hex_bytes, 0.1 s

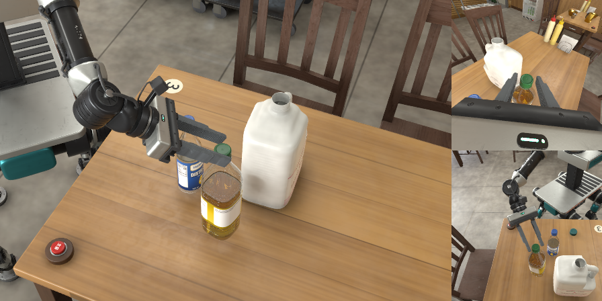R 8 926 794, 81 57 12, 15 0 -99, 50. Camera 1205, 1 76 65, 100 -2 0

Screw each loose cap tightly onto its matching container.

8008008008008008009B2
